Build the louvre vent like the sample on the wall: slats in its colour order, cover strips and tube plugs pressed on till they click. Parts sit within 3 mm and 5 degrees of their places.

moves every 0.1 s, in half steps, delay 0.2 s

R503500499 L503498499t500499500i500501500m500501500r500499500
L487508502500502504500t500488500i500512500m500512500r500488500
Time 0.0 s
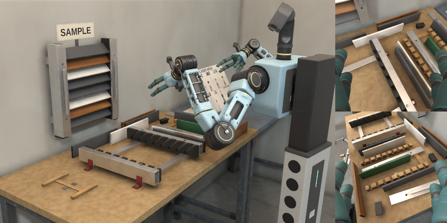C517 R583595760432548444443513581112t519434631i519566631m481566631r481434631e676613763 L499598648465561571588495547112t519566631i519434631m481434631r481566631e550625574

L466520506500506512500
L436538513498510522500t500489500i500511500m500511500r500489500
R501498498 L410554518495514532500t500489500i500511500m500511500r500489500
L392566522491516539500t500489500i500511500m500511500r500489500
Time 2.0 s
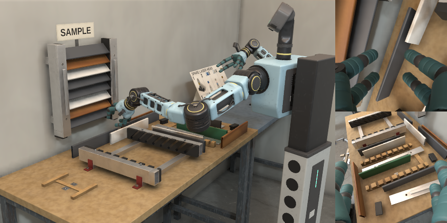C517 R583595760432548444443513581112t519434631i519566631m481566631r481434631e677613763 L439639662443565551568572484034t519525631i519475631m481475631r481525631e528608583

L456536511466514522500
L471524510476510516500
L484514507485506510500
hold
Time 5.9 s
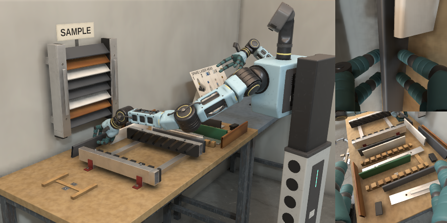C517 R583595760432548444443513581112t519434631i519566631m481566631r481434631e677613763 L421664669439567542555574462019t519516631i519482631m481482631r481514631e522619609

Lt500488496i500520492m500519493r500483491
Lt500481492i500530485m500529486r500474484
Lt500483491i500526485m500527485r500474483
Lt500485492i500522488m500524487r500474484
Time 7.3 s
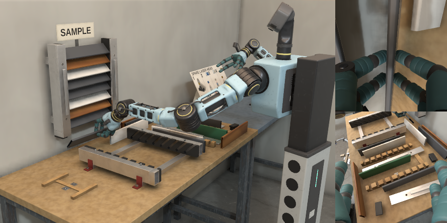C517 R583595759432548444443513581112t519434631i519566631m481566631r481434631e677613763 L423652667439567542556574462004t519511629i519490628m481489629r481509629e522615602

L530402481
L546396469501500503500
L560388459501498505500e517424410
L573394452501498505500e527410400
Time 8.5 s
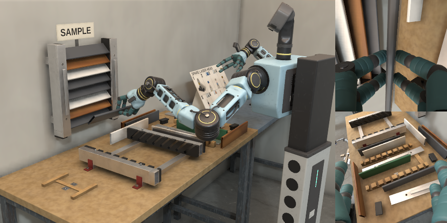C517 R583595760432548444442513581112t519434631i519566631m481566631r481434631e676613763 L455627649432560542549580465004t519511629i519490628m481489629r481509629e543619575

L537590473
L520570486499498502500r500473483
hold
L507520497
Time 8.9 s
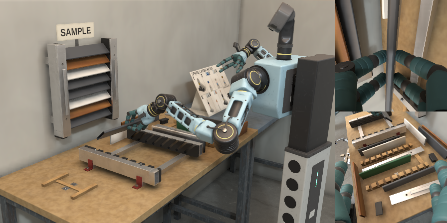C517 R583595760432548444443513581112t519434631i519566631m481566631r481434631e676613763 L462641643430559541548581466004t519511629i519490628m481489629r481509629e557627573

hold
hold
hold
hold
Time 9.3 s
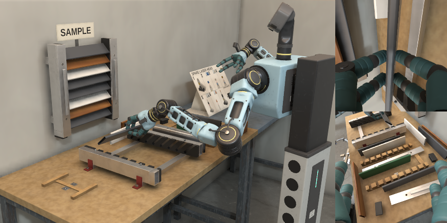C517 R583595760432548444443513581112t519434631i519566631m481566631r481434631e676613763 L462644643430559541548581466004t519511629i519490628m481489629r481509629e558628573

L499500502498494499500
L495502504498488496500
L490508508498486496500
L487514511497488498500
L485516510
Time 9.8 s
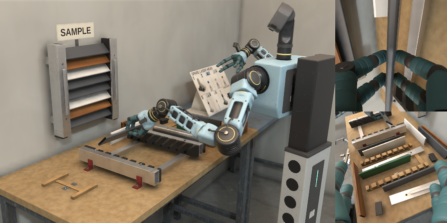C517 R583595760432548444443513581112t519434631i519566631m481566631r481434631e676613763 L461644644429560537551580468004t519511629i519490628m481489629r481509629e556628574

L487516511
L491512511
L497510512501500498500
L495510509504504498500
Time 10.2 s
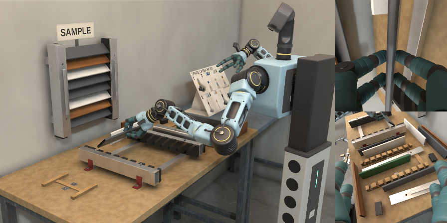C517 R583595760432548444443513581112t519434631i519566631m481566631r481434631e676613763 L459647645428561534552579468004t519511629i519490628m481489629r481509629e554629576

L491512507507506497500
L485516505507508497500
L482522508507506497500
L473530514
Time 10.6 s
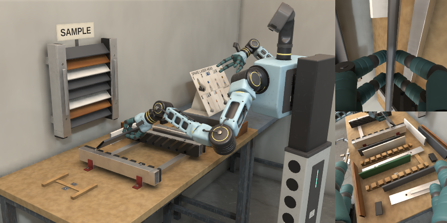C517 R583595760432548444443513581112t519434631i519566631m481566631r481434631e676613763 L457649647430561537553579469004t519511629i519490628m481489629r481509629e553629577

L467538520
L465542523500502500500
L467538520
L474532517
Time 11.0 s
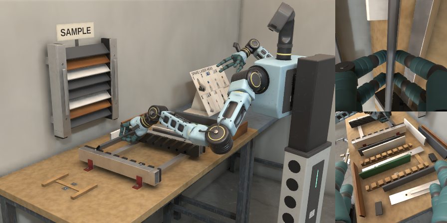C517 R583595760432548444443513581112t519434631i519566631m481566631r481434631e676613763 L452655650432561539553579469004t519511629i519490628m481489629r481509629e549629580

L480524514
L488514509
hold
hold
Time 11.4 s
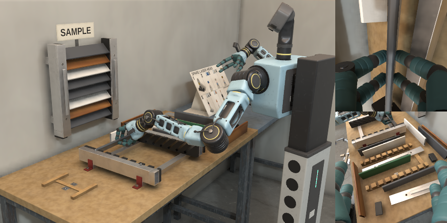C517 R583595760432548444443513581112t519434631i519566631m481566631r481434631e677613763 L448660653432561540553579469004t519511629i519490628m481489629r481509629e546630583

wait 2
Lt500493497i500511495m500512494r500485492
Lt500500501i500499500m500500501r500501500
Lt500502500i500498500m500498500r500502500
Lt500502500i500498500m500497500r500502500
hold
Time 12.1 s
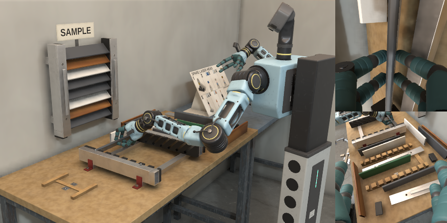C517 R583595760432548444443513581112t519434631i519566631m481566631r481434631e676613763 L448660653432561540553579469008t519513630i519489629m481487630r481511630e546630583

Li500499500
L511490493m500501500
L526470483m500501500
L546448474t500503500i500497500m500498500r500503500
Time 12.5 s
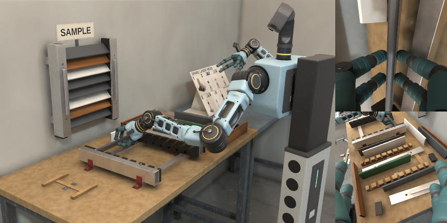C517 R583595760432548444443513581112t519434631i519566631m481566631r481434631e676613763 L448660653432561540553579469010t519514629i519487629m481485629r481512630e546630583

L562428467500502500500
L572426480498512499500i500497500m500497500r500506500e534474451
L575438510496526500500t500503501i500496501m500496501r500506501e519466456
L573454541494540499500t500503501i500495502m500496501r500505501
